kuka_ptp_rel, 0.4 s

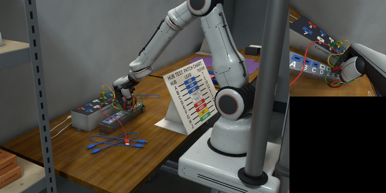R joints 9 19 122 -109 19 98, 646 -150 955, 6 -25 -97, 95 -28 13, 0, tips 15 54 175, 25 78 179, 9 64 89, -14 61 79, -31 59 72. Torso joints 573. Base. Camera -224 1035 1560, 50 -79 -36, -84 -54 1

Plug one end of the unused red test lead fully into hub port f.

PTP_REL {A1 0.43, A2 -0.14, A3 0.44, A4 -2.30, A5 -0.78, A6 1.65}
SET_thumb({thumb_x 0.7, thumb_y 5.3, thumb_z -1.9})
SET_index({index_x -0.2, index_y -1.7, index_z -1.2})
